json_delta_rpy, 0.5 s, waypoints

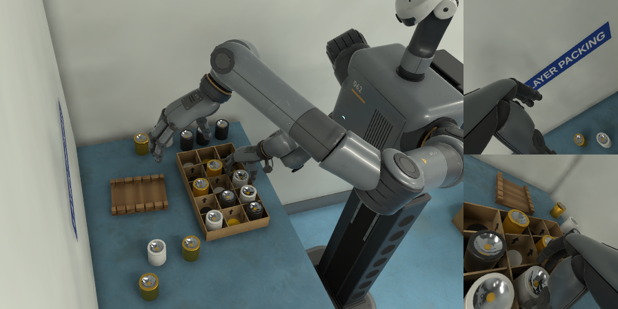R 327 -245 75, 0 -1 -100, 67 -74 1, 62, tips 17 7 123, 27 86 125, 6 86 125, -13 40 65. L 620 -19 534, 0 0 -100, -100 0 0, 96, tips 17 13 122, 29 -106 123, 6 -107 125, -18 -107 121. Base. Camera 841 611 1186, -34 -61 -71, -91 39 9

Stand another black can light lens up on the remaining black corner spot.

{"right": {"position": {"x": -12.4, "y": -70.3, "z": 40.6}, "rotation": {"roll": 0.1, "pitch": -0.1, "yaw": -3.2}, "thumb": {"thumb_x": 0.1, "thumb_y": -0.2, "thumb_z": 0.0}, "index": {"index_x": 0.3, "index_y": -0.2, "index_z": -0.1}, "middle": {"middle_x": 0.0, "middle_y": 0.2, "middle_z": 0.0}, "ring": {"ring_x": -0.1, "ring_y": 0.5, "ring_z": 1.7}}, "left": {"position": {"x": -0.1, "y": 0.1, "z": 0.0}}, "base": {"forward": -0.1, "left": 0.0, "turn_left": 0.0}}
